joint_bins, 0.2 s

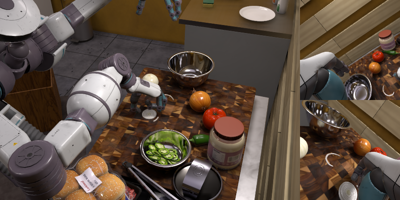R joints 132 29 -87 123 -117 80 -107, 632 95 57, -1 0 -100, 91 41 -1, 39, tips 22 17 144, 22 99 146, 8 54 93. L joints 155 66 -71 117 92 -101 50, 597 303 363, 0 0 -100, -100 0 0, 119, tips 21 14 152, 30 -130 154, 6 -130 154. Torso joints 279. Camera 985 -808 920, -28 72 -64, 94 34 -2

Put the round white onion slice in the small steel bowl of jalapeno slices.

127 128 127 127 127 127 127 83 128 128 128 128 128 128 128 128 128 128 128 128 128 128 128 128 255 128 128 128 128 128 128 128 128 128 128
